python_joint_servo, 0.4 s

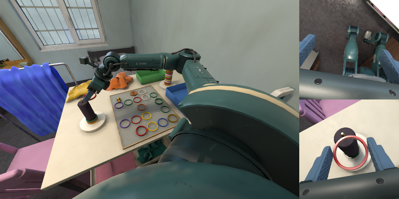R joints 92 58 -89 106 -88 48 0, 547 -163 199, 47 52 -71, 74 -67 1, 59. L joints -18 136 45 112 136 -89 47, 351 225 343, 0 0 -100, 0 -100 0, 110. Torso joints 353. Base. Head -50 41. Camera 84 -65 490, 49 -58 -65, -76 -65 0
right.servo_j([1.606, 1.007, -1.555, 1.842, -1.545, 0.830, -0.004])
right.gripper.move(0.059)
left.servo_j([-0.320, 2.368, 0.790, 1.955, 2.379, -1.548, 0.823])
left.gripper.move(0.110)
torso.move(0.353)
base.move(0.000, 0.000, 0.000)
head.move(-0.868, 0.711)

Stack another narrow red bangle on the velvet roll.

right.servo_j([1.598, 0.883, -1.545, 1.758, -1.562, 0.823, 0.014])
right.gripper.move(0.050)
head.move(-0.866, 0.711)
